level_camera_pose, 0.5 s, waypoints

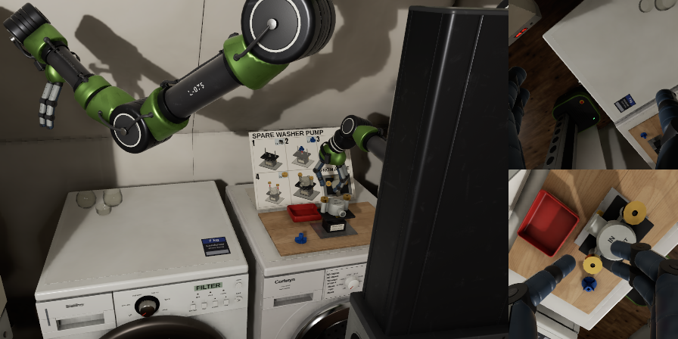R 276 597 1267, 5 99 12, 83 2 -55, 36, tips 0 -27 146, 12 26 147, -12 26 147. L -463 305 1034, -3 99 10, 44 -7 90, 126, tips 0 75 145, 12 -74 147, -12 -74 147. Base. Camera 772, 1 40 92, 100 -3 0
R569649567505599512583502445036t500500500i500500500m500500500 L384576508497599510544493590126t500500500i500500500m500500500 B500500500

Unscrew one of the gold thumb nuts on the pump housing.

R566648564504600497580495441036
